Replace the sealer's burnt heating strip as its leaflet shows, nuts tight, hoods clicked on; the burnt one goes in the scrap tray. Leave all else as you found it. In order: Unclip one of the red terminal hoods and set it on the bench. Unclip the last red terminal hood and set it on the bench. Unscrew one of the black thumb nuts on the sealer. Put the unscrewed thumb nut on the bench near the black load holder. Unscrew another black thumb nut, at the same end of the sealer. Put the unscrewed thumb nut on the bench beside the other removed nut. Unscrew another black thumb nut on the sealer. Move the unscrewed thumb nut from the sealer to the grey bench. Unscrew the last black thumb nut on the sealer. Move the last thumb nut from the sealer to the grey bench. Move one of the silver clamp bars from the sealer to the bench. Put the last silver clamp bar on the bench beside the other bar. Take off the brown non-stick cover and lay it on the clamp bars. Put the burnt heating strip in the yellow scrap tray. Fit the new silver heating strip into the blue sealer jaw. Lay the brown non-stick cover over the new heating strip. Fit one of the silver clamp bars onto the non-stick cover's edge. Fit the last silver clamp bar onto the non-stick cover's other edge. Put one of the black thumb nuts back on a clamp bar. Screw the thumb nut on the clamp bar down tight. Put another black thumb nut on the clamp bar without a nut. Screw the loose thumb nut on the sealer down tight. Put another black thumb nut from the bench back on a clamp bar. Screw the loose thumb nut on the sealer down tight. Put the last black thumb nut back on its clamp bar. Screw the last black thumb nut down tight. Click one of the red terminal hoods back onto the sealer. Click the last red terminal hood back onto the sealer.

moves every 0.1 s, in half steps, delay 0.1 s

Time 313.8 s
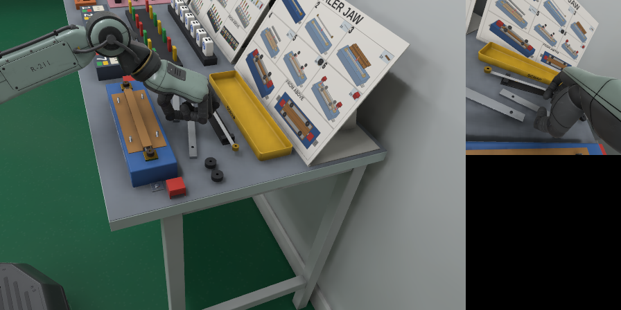C543 R484628421510599507599490504010t522535629i523577631m508552589r487549579e373590373

R420474480493478504500t500499500
R406492477492474505500
R406500477492474505500
R423508481493480504500
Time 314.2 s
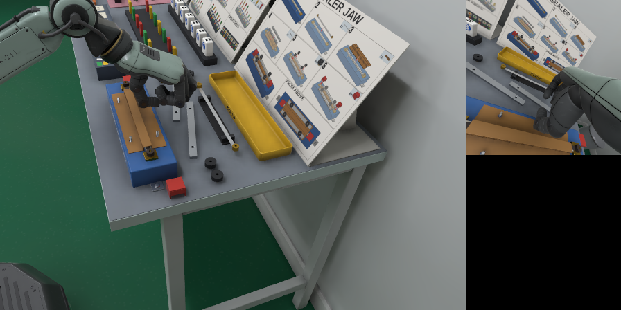C543 R469620417508600505598492519013t522534629i523579631m508552589r487549579e363593368

R446514487495486503500
R472510494498492504500
R492506498499496503500
hold
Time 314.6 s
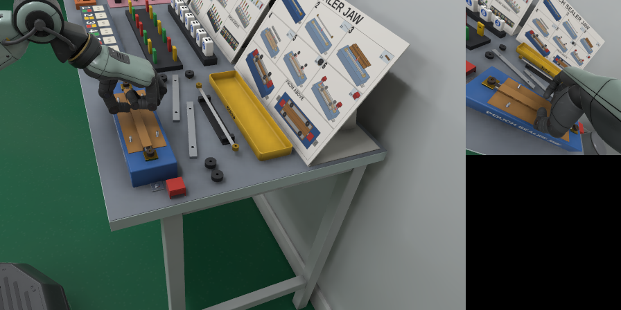C543 R456622414506600502595494530013t522534629i523579631m508552589r487549579e353594363

R500500500
R500502500
R499514498
R499526498
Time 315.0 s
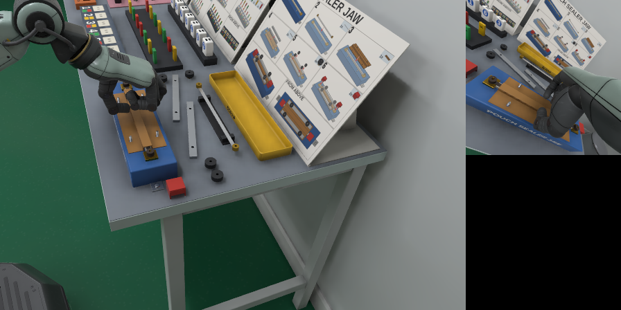C543 R456622414505600502595495531013t522534629i523579631m508552589r487549579e353594363

R499526498
R500518500
R498510501
hold
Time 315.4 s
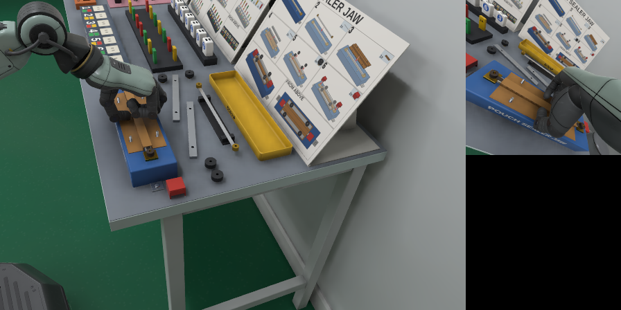C543 R456627414505600502595495531013t522534629i523579631m508552589r487549579e352594362

hold
Rt500501501i500498500
Rt500504501i500495500
hold
Ri501495500
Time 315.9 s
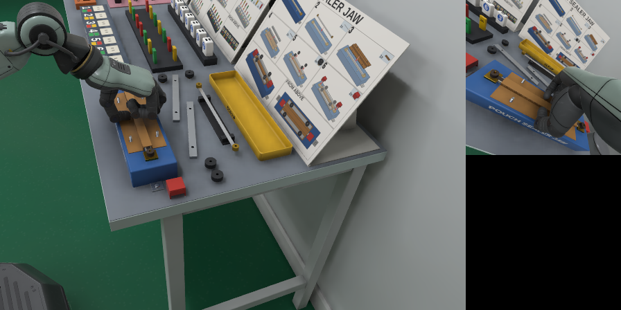C543 R456627414505600502595495531010t522535628i523577631m508552589r487549579e352594362

Ri501495500
Rt501496500i501495500
Rt501497500i500499500
Rt501501499i500497498m500500499r500500499
